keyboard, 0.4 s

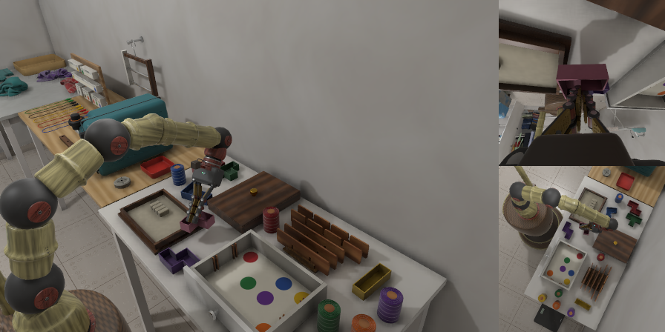R -229 784 970, -34 74 -58, 85 -1 -52, 1. Base. Camera 880, -3 52 85, 100 6 0

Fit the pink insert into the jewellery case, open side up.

> a13 w13 e17 x1
